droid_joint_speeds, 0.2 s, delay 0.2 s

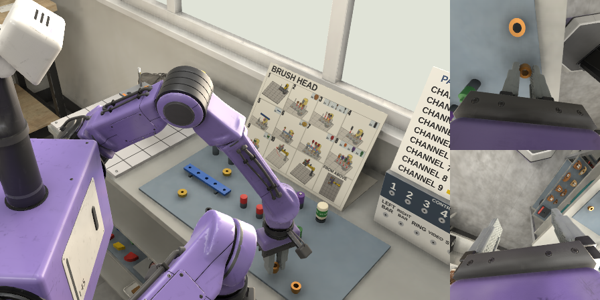R joints 150 52 57 121 -17 -109 93, 380 -189 333, 0 0 -100, 0 100 0, 94. L joints 132 -14 -1 102 29 -35 117, 495 196 45, 1 0 -100, -90 -44 -1, 23. Torso joints 747. Base. Camera 398 -591 1001, -3 79 -61, 100 3 0

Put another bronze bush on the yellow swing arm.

[0.00, 0.02, 0.00, 0.00, 0.00, -0.01, 0.00, 0.00, 0.49, 0.32, -0.28, 0.56, -0.11, 0.03, -0.33, 1.00, 0.000, 0.000, 0.000, 0.00]
